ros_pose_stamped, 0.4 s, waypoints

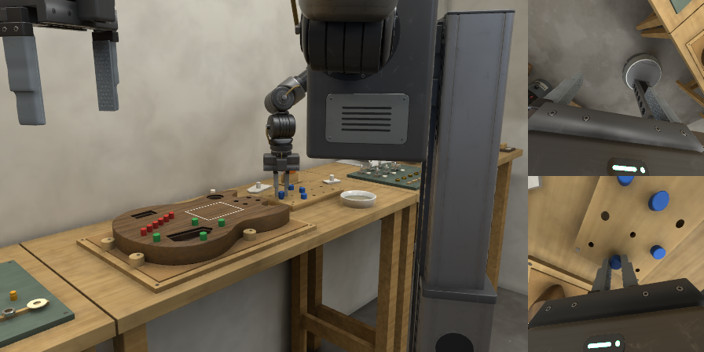R 310 -512 43, 0 0 -100, -97 -23 0, 18. L 322 460 403, 0 0 -100, 0 -100 0, 110. Base. Camera 33 863 443, 23 -94 -24, -97 -23 -1
right_pose: {position: {x: 0.3104, y: -0.5123, z: 0.0427}, orientation: {x: -0.783, y: 0.622, z: 0.000, w: 0.001}}
right_gripper: {position: 0.0183}
left_pose: {position: {x: 0.3221, y: 0.4601, z: 0.4031}, orientation: {x: -1.000, y: 0.000, z: 0.000, w: 0.000}}
left_gripper: {position: 0.1100}
base: {forward: 0.0000, left: 0.0000, turn_left: 0.000}

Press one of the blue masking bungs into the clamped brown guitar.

right_pose: {position: {x: 0.3219, y: -0.4881, z: 0.1039}, orientation: {x: -0.782, y: 0.623, z: -0.003, w: 0.001}}
right_gripper: {position: 0.0093}
left_pose: {position: {x: 0.3217, y: 0.4607, z: 0.4031}, orientation: {x: -1.000, y: 0.000, z: 0.000, w: 0.000}}
base: {forward: 0.0000, left: 0.0000, turn_left: -0.001}
